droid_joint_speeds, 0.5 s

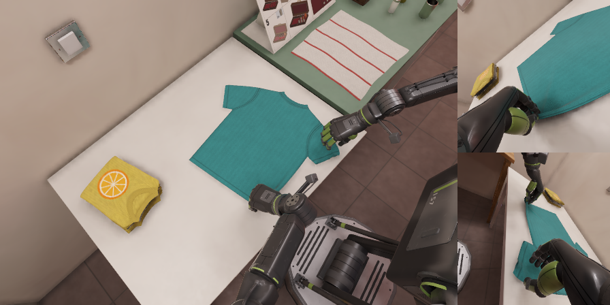R joints 5 73 -36 131 55 -40 3, 330 -217 36, 3 4 -100, 67 74 5, 30, tips 15 25 125, 21 69 126, 3 69 126, -12 70 121, -27 72 109. L joints 71 36 -103 119 -154 77 -85, 427 89 29, 0 0 -100, -100 3 0, 0, tips 15 -49 121, 22 -57 126, 3 -54 125, -12 -49 122, -27 -51 109. Torso joints 434. Base. Camera 349 332 942, 27 -32 -91, -82 -57 -4

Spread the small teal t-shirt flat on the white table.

[-0.04, 0.02, 0.00, 0.01, -0.03, 0.04, 0.02, 0.69, 0.000, 0.000, 0.000, 0.000, 0.000, 0.000, 0.000, 0.000, 0.000, 0.000, 0.000, 0.000, 0.000, 0.000, 0.000, 0.00, 0.00, 0.00, 0.00, 0.00, 0.00, 0.00, 1.00, 0.000, 0.000, 0.000, 0.000, 0.000, 0.000, 0.000, 0.000, 0.000, 0.000, 0.000, 0.000, 0.000, 0.000, 0.000, 0.000, 0.000, 0.000, 0.000]
